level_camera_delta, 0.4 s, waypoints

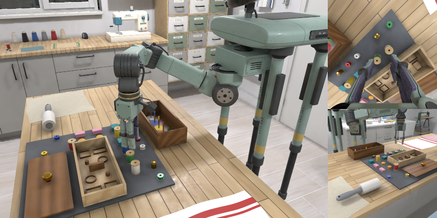R -104 461 700, 0 100 0, -33 -1 -94, 42. Base. Camera 585, 0 45 89, 100 0 0

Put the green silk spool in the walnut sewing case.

R486500526501516500500 B500500500
